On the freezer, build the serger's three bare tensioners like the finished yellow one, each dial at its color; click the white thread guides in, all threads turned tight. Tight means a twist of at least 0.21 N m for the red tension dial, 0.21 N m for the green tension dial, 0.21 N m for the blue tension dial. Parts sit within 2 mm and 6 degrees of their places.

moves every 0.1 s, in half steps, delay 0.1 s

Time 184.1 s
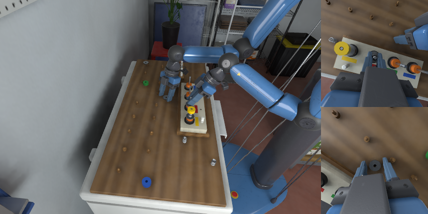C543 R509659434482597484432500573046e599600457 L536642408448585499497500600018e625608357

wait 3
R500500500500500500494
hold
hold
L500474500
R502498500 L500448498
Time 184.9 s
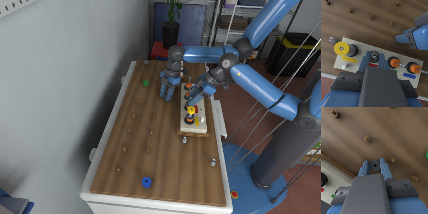C543 R509659435482597484432500573034e598600457 L536641408448585499497500600028e625608357

R506484501500502500500 L499434492500500498500
R512464503500504500500 L496432484500502496500
R527444511500510500500 L493442463499506490500
R545432518500516500500 L491458443499510484497
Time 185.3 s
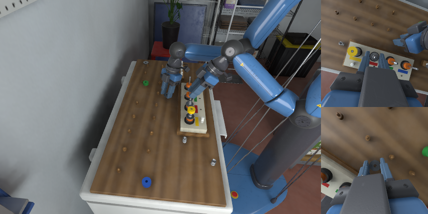C543 R511654435482597484433500575034e600601457 L535627405450587500499500600028e622608359

R558424523500520500500 L489478429500512480500
R568422528500524498500 L487498420498512480500
R569428531500526498500 L486518416496514478500
R568440528500524498500 L486536416496514478500
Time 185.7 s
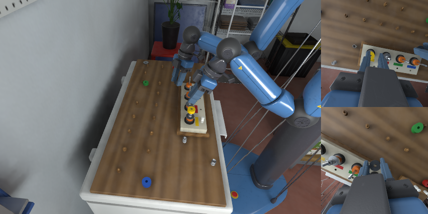C543 R526635442479597488449500586034e613605460 L532625387466594504510500599025e617608359

R562462524500522500500 L485556418496512480500
R552480521500520500500 L487572424496512480500
R535496515500512498500 L492582439497510484500
R517508508500506498500 L494584457497508490500
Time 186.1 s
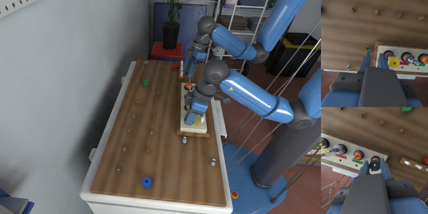C543 R537630446478597490460500592034e621607461 L529637372480598504518500598025e615608358

L496566476
L499540492498500498500
L500516498
L500504500
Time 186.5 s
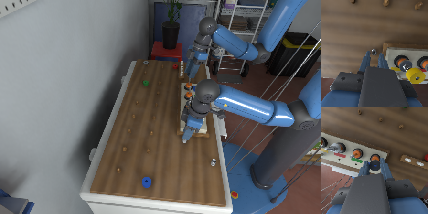C543 R538631446478597491462500592034e623607462 L529650367484599504521500598025e616608357

hold
hold
R500500500
R500504500
R500506500
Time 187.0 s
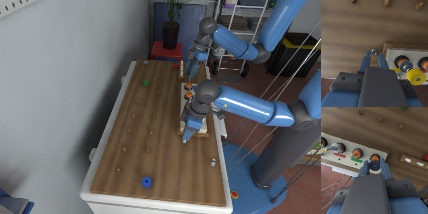C543 R538631446478597491462500592034e623607462 L529650367484599503521500598025e616608357

R500508500
R502510500
R502510500
R500510500
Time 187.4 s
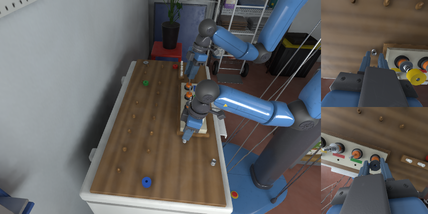C543 R538633446478597491462500592034e624608462 L529650367484599503521500598025e616608357

hold
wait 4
R502498500
hold
hold
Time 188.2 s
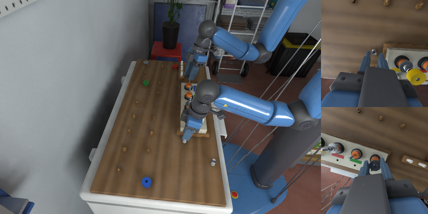C543 R538634446478597491462500592034e624608462 L529650367484599503521500598025e616608357

hold
R500518498 L500508500
R500536498 L500516500
R502542500 L500526500
R500536500 L498530500
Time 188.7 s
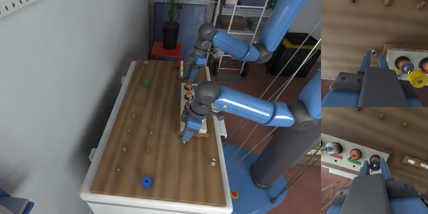C543 R538638446478597491462500592034e625608462 L529652367484599503521500598025e616608357

R500524500 L498528500
R500512500 L500522500
L500516500
L500508500
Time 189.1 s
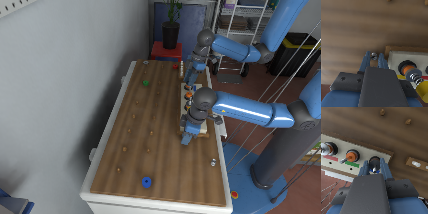C543 R538644446478597491462500592034e627608462 L528658367484599503521500598025e617608357

hold
hold
R502500500500500500512 L500500500500500500487
hold
R500500500
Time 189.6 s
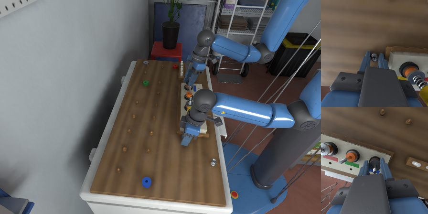C543 R538644446478597491462500592034e628608462 L528659367484599503521500598025e617608357

hold
hold
hold
L500498500500500500496
hold
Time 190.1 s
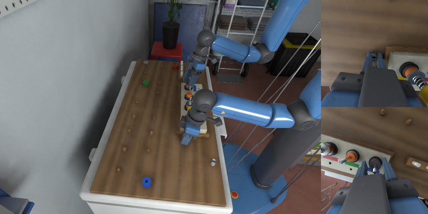C543 R538644446478597491462500592046e627608462 L528659367484599503521500598016e617608357

hold
hold
R500468502 L500468500
R495434508500504500500 L500432500
R483416527500510500500 L501406506
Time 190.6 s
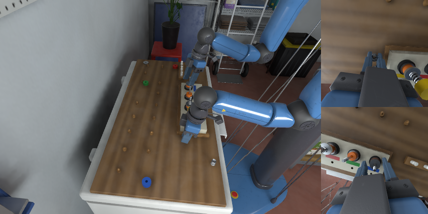C543 R538637447478597491463500593046e625608462 L528652367483599503521500598016e616608357

R470416545500518500500 L504398516
R456432566500526500500 L506404543
R444454583500530500500 L509418571
R437474591500534500500 L512446591
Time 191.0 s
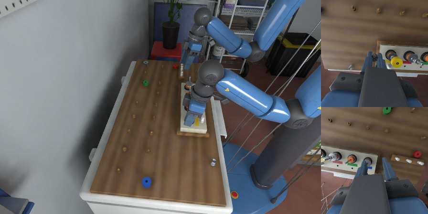C543 R530623458476597494477500597046e615606463 L529633374483599503520500598016e612607358

R437488593500536500500 L514474604
R439496591500536500500 L516490608
R442502589502534500500 L518498608
R446508581502532500500 L516502608
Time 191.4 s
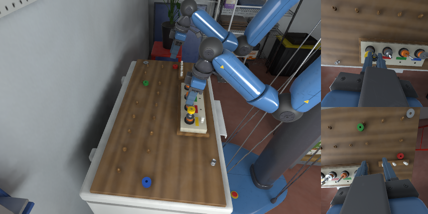C543 R517621478476597500504501600046e602602468 L532628396484599503520501598016e607606364

R456512566500526500500 L516504606
R472510544500518502500 L516506608
R486508521502508502500 L516506608
R495504508 L518506606
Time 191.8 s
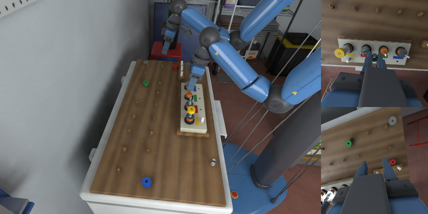C543 R508623491477597504520501598046e594598473 L536629420484599503520501598016e604604372

L516506604
R500498498500500500500 L513506594
L513506578
R500500500 L507506551
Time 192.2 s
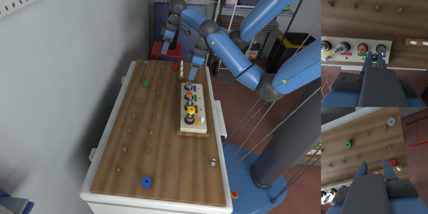C543 R508623491477597505521500598046e594597473 L540630443484599503520500598016e599599385

L504502526
L501500508
hold
hold
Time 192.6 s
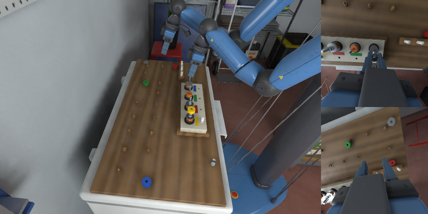C543 R508624491477597505521500598046e594597473 L540631447484599503521500598016e599599387

hold
hold
L500502500
L500504500
L500508500
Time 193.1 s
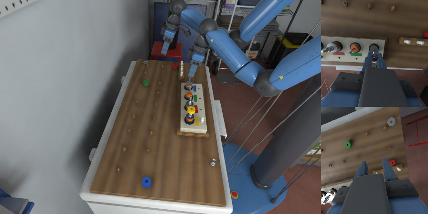C543 R508624491477597505521500598046e594597473 L540631447484599504521500598016e599599387

L500510500
L500510500
L500510500
hold
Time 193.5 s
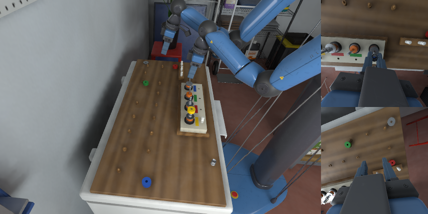C543 R508624491477597505521500598046e594597473 L540633447484599503521500598016e599599387

hold
hold
L502516498
L502532498
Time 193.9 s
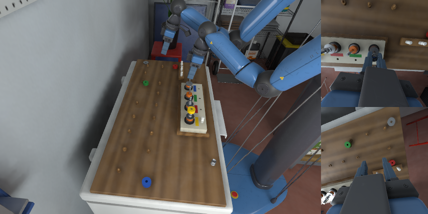C543 R508624491477597505521500598046e594597473 L540634447484599504521500598016e600599386

L500536500
L500532500
L500520500
L500510500500500500512
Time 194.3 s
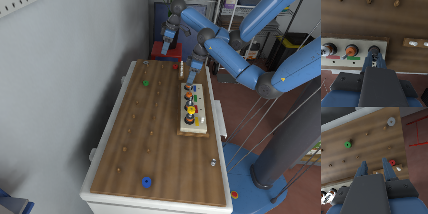C543 R508624491477597505521500598046e594597473 L540641447484599503521500598016e600600385

hold
hold
hold
hold
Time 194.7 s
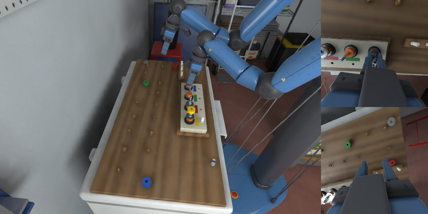C543 R508624491477597505521500598046e594597473 L540642447484599503521500598023e601600385

hold
hold
hold
R496506504500502500500 L500478500
R489514513 L500456500
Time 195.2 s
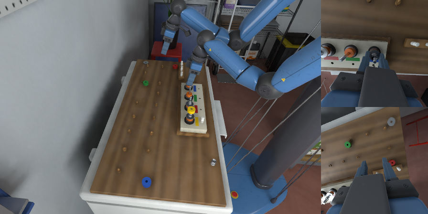C543 R508624491477597505521500598046e594597473 L540642447484599503521500598028e601600385

R471524531502504502500 L500444498
R453530550501506506503 L501444492
R438534563501506506500 L503454472
R429538574501506506500 L505468450500498500500
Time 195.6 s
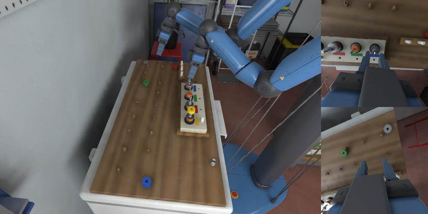C543 R500629499475597506524500597046e590595475 L540630445484599504521500598028e599599387

R427538578501508508500 L509486425500496500500
R429538576503508508500 L511496403500494500500
R435534568503508508500 L512506393500494500500
R444528557503506506500 L512512393498494500500
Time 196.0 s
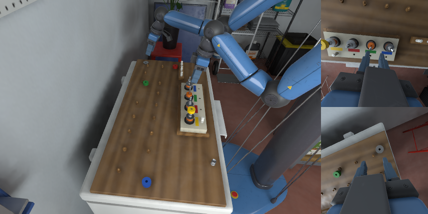C543 R484638516471595509529500596049e579585483 L542627428483599504517499598028e603603378

R464520539502504504500 L512514393498492500500
R484512519 L512514393500492500500
R495506508502502502500 L512514393500494500500
L512512393498494500500
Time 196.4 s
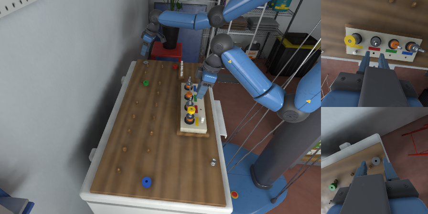C543 R478643523469594510532500595049e570575489 L545631401483599503512499599028e616608362

L512512393498494500500
L510512392498494500500
L510510392498494500500
L510510394498494500500
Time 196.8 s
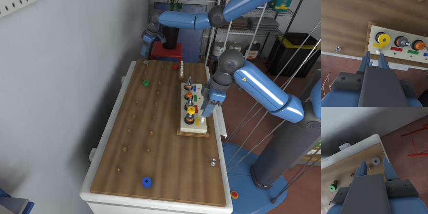C543 R478643523468594511532500595049e570575488 L547633377484599502507499600028e627608356

L509510404498494502500
L507506420498494502500
L505504448
L501502472500498500500
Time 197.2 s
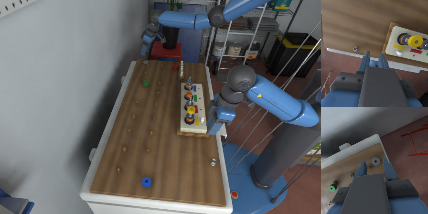C543 R478643523468594511532500595049e570575488 L549634361483599501504500600028e632608356

L499502490
hold
hold
hold
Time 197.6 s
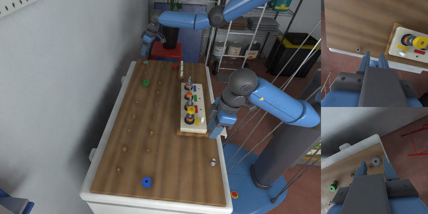C543 R478643523468594511532500595049e570575488 L549635359483599501503500600028e633608356

L502500500
R500508500e500508500 L502510500e500510500
R500524500e500524500 L500524500e500526500
R500534500e500536500 L500534500e498536500
R500532500e500534500 L500532500e498534500
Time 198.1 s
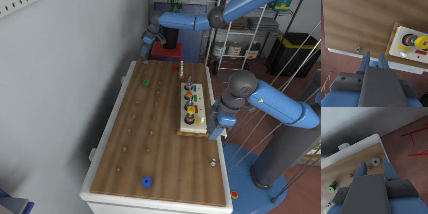C543 R478646523468594511532500595049e570580488 L549639359483599501503500600028e633613356

R500520500e500522500 L500520500e498522500
hold
hold
hold
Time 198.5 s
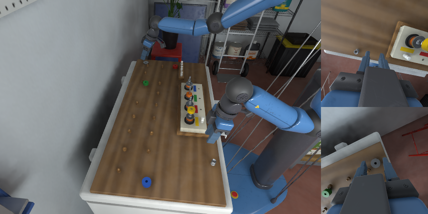C543 R478650523468594511532500595049e570583488 L549642359483599501503500600028e633615356

L500500500
hold
R500504500
R500512500
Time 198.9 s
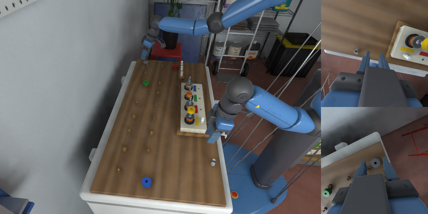C543 R478650523468594511532500595049e570583488 L549642359483599501503500600028e633615356

R502520500
R502528498
R500530498
R500526500
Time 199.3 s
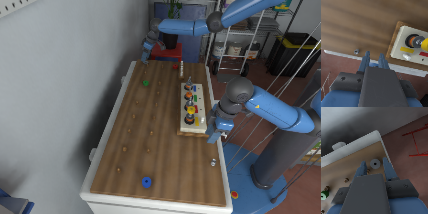C543 R478654523468594511532500595049e569582489 L549642359483599501503500600028e633615356

R500518500
R500510500
R502504500
R500500500
